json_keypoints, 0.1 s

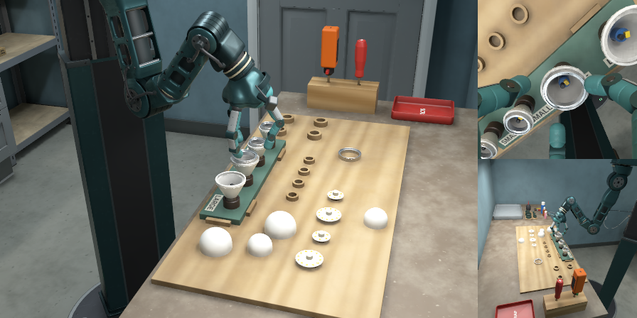R 361 164 118, 1 0 -100, -44 -90 0, 62, tips 0 -39 152, 34 20 152, -34 20 152. Base. Camera 1313 -286 642, -81 36 -47, 42 91 -3
{"arm": {"points": [360.4, 164.2, 238.4, 379.1, 200.8, 118.4, 343.2, 126.9, 118.4], "thumb": [0.0, -39.2, 152.2], "index": [34.1, 19.7, 152.0], "middle": [-34.2, 19.8, 152.2]}, "base": [0.0, 0.0, 0.000]}

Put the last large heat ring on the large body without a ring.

{"arm": {"points": [357.7, 209.7, 244.6, 371.8, 248.4, 124.6, 344.9, 170.5, 124.6], "thumb": [0.0, -39.1, 152.1], "index": [34.3, 19.7, 152.0], "middle": [-34.5, 19.8, 152.2]}, "base": [-0.1, 0.0, 0.000]}
